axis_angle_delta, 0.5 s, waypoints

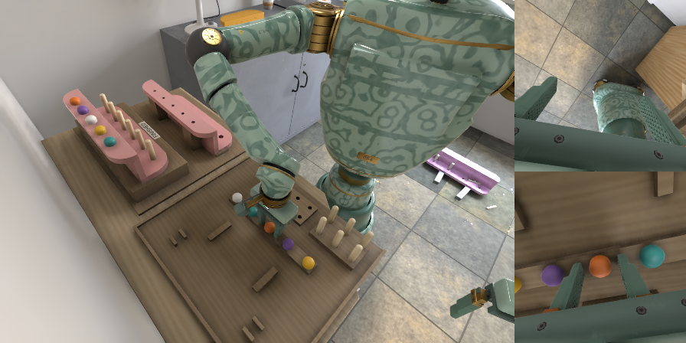R 441 -180 36, 0 0 -100, -36 -93 0, 46. L 498 278 111, 0 0 -100, 0 -100 0, 110. Base. Camera 797 -83 638, -63 -25 -74, -42 91 5

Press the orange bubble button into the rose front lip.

right position: 0.0 0.0 0.0; gripper: 0.0
left position: 0.0 0.0 0.0
base: 0.0 0.0 0.0
